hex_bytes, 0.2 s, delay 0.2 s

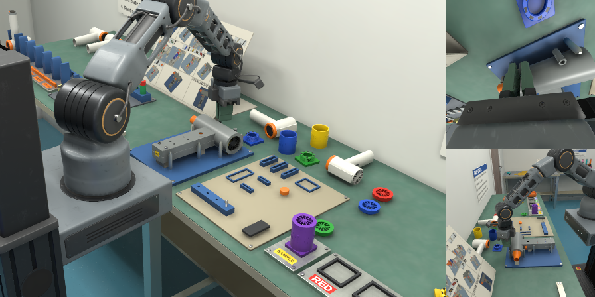R 32 713 1515, 0 100 0, 41 0 -91, 8. Base. Camera 787, 2 48 88, 100 -4 0

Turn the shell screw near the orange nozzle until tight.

7FA8188008037FE988FFF800800800
